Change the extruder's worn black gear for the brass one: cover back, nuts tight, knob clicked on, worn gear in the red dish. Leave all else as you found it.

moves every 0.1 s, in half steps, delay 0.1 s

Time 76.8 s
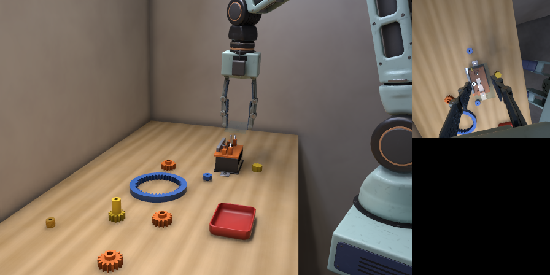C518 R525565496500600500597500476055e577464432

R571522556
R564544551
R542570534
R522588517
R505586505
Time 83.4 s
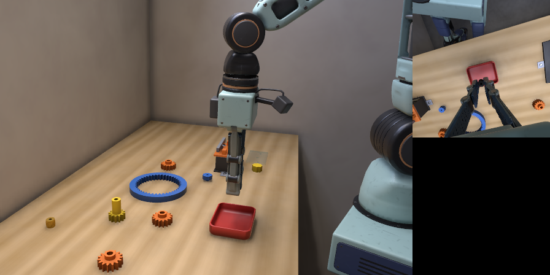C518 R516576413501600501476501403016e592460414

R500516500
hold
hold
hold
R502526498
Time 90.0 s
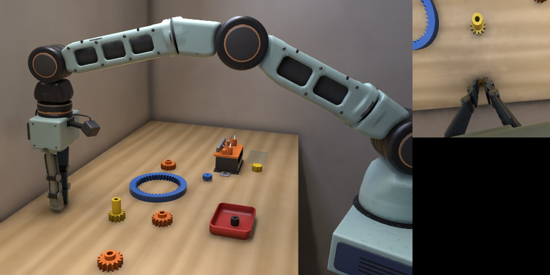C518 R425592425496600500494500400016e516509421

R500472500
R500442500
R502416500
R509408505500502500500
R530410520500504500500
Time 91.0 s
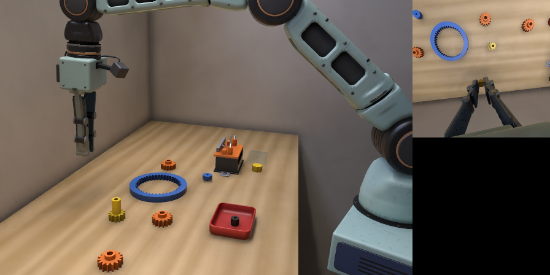C518 R440565435495600500490500400016e531488425

R584500562
R586500562500504498500
R586500562500506498500
R586500562
R586500562500504498500
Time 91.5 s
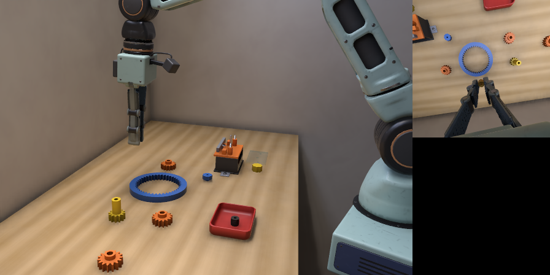C518 R464564453495600500485500401016e550474429

R586500562500506498500
R584500562
R584500564500504500500
R586500562500506500500
R586500562502506498500
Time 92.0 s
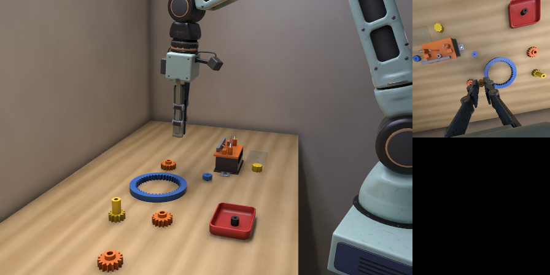C518 R490564472494600500480499402016e568466431

R584500562500504498500
R584500562500504498500
R575502557500504498500
R562504545
R542506532
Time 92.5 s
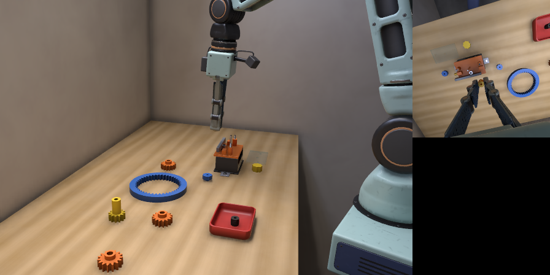C518 R512564488495600501476500403016e576464431

R526506518
R509504507
hold
R500500500
hold
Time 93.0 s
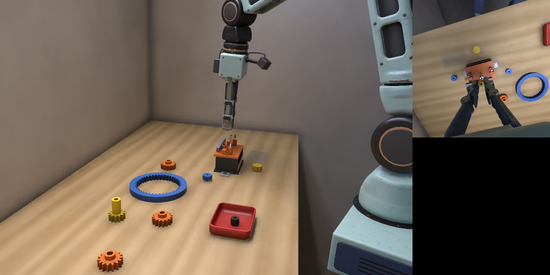C518 R517566492496600501476500403016e577464431

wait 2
R508504497
R515510496
R513512496
R504512499
R502510500
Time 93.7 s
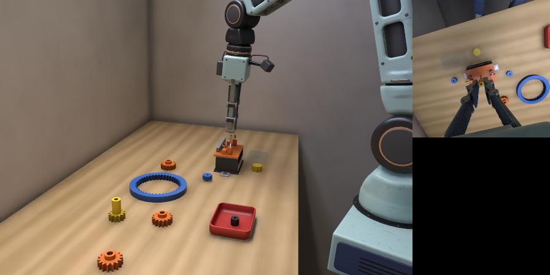C518 R519567491495600501476500403016e578463431

R502510500
R500510500
R500512500
hold
R500502500
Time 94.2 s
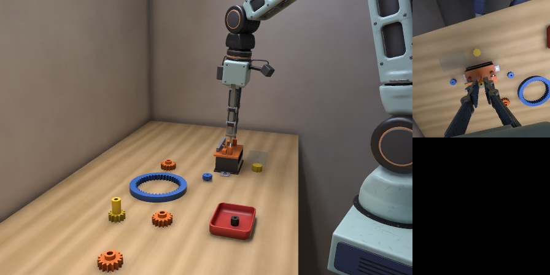C518 R519570491496600501476500403016e577464432

hold
hold
R500516500
R500534500
R500540500
R500534500
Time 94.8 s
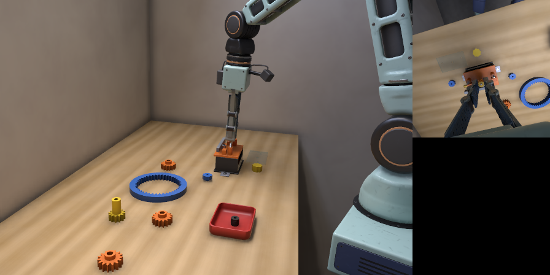C518 R519575491496600501476500403016e575464433

R500522500
R500514500
hold
hold
R500502500500500500511
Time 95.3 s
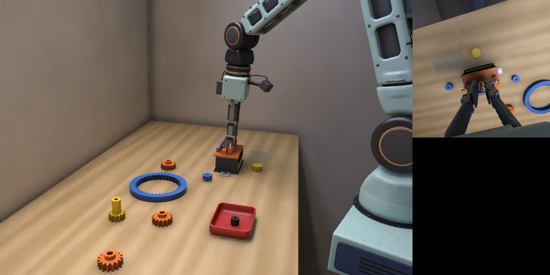C518 R519579491495600501476500403016e574465434

R500500500
R500496500
R500486500
R500460500
R504438503500496500540
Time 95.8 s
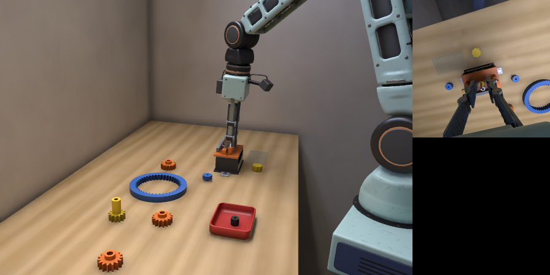C518 R519577491496600501476500403027e576464433

R520442515500474500540
R540464532498446498537
R560486551499422496500
R572502560501408496500
R573524558501402496500
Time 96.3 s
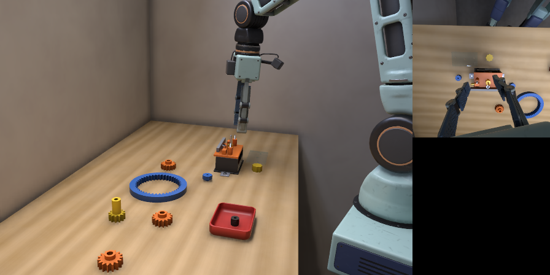C518 R527567497496600500513500401070e580463433

R564546551501400496500
R542568534503400496500
R520574517504402499500
R503558505504420499500
R500538500502442498500
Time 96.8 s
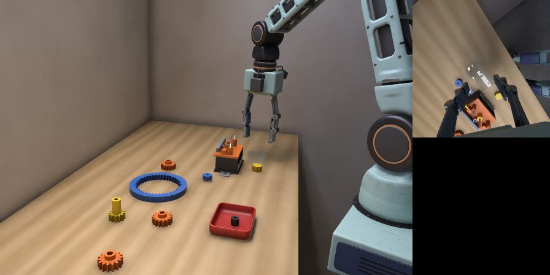C518 R541582509500600499591500458070e578467444

R500518498502468500500
R500506500
R500500500500500500500
R500500500
hold
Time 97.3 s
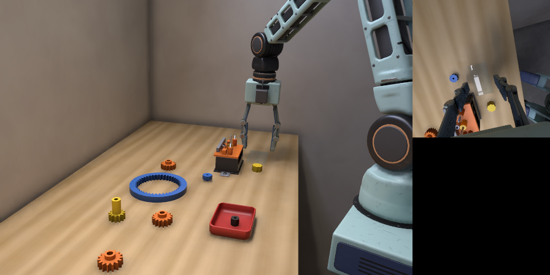C518 R541586509500600500597500477070e578467445

R500502500
R498516500
R498530498
R498528498
R500520500
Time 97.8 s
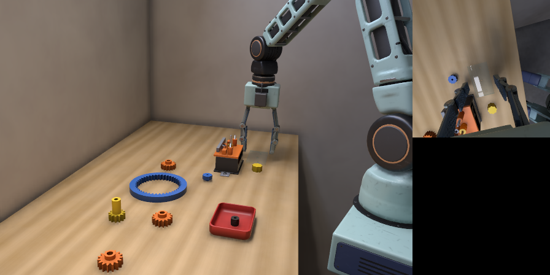C518 R541589509500600500597500477070e577468446

R500514500
R500510500500500500460
R500504500500500500460
R500502500500500500460
R500500500500500500460
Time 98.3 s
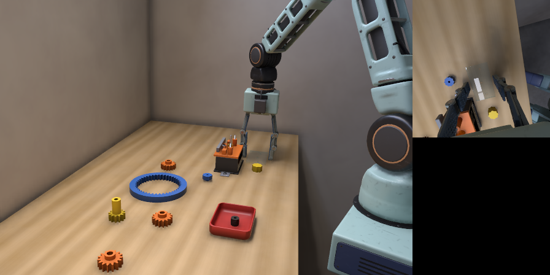C518 R541593509500600500597500477061e576469448

R500500500500500500490
R500500500500500500490
R500500500500500500490
hold
hold
R500476500
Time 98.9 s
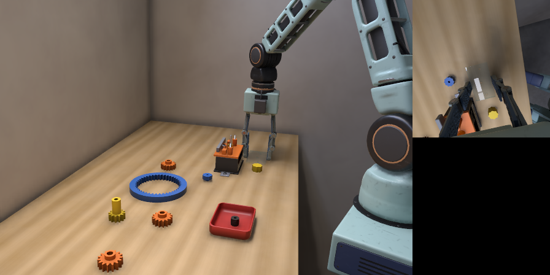C518 R541593509500600500597500477055e576469448

R500448500
R498420500
R495408495
R478412483
R458426466
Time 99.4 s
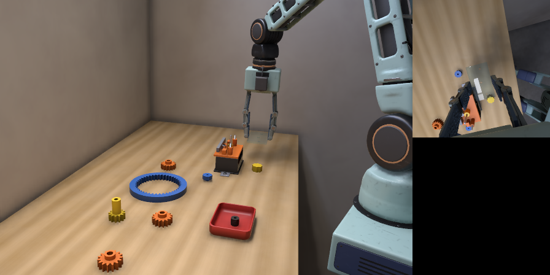C518 R540574508500600500597500477055e580465441

R438454451
R429482442500500500500
R433498446
R443500456
R462500471
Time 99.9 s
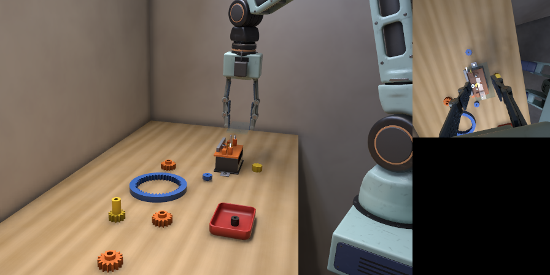C518 R522566493500600500597500477055e579464434

R476500481
R489500490
hold
hold
hold
hold
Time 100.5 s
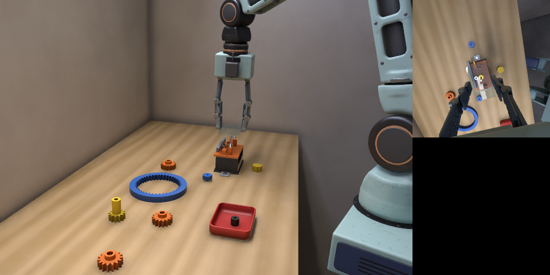C518 R519566491500600500597500477055e578464434

R500510500
R500518500
R500520500
R500518500
R500518500
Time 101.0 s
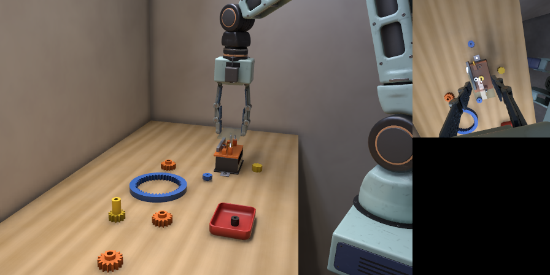C518 R519569491500600500597500477055e578464435

R500520500
R500520500
R500518500
R502512500
R500508500
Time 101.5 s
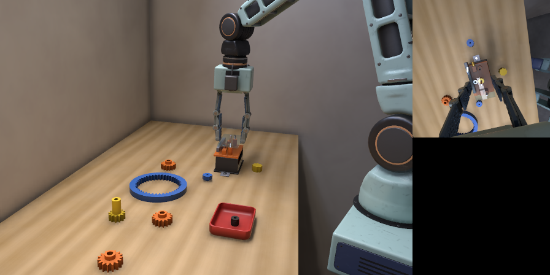C518 R519575491500600500597500477055e576465437

hold
hold
R500500500500500500513
hold
R500496500
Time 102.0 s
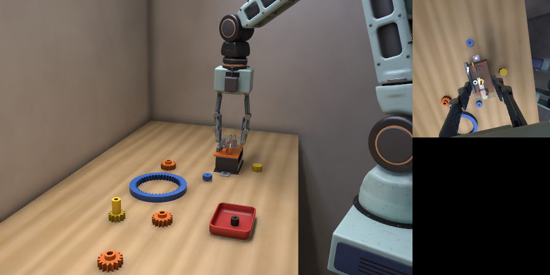C518 R519575491500600499597500477059e576465437

R500488500
R500470500
R501456504502500500469
R507460525500494500500
R511474552500488500500
